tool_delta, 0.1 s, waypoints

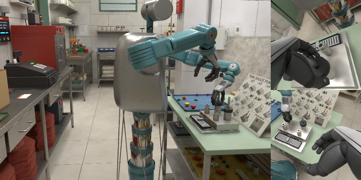R 302 194 1094, -35 83 43, 93 33 14, 40, tips 15 19 125, 21 74 125, 4 74 125. L 500 413 1417, 1 100 3, 81 -2 58, 54, tips 15 -12 125, 24 -81 125, 6 -80 125. Base. Camera 529, 0 23 97, 100 0 0

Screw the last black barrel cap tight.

R500500500500500500499t500500499i500499500m500500500 L500500500500500464502t500501500i500499500m500499500 B500500500
